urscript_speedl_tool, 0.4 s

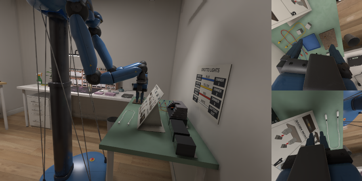R 45 242 841, -1 100 -8, -97 1 22, 22. L 86 199 1287, 6 100 0, -73 4 68, 94. Base. Camera 422, 2 20 98, 100 -8 0

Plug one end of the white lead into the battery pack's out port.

speedl(in_tool([0.027, 0.190, 0.157, 0.01, 0.40, -0.11]), a=5) # right
rq_move(195) # right
speedl(in_tool([0.000, 0.000, 0.000, 0.00, 0.00, 0.00]), a=5) # left
rq_move(0) # left
set_base([0.000, 0.000, 0.000])
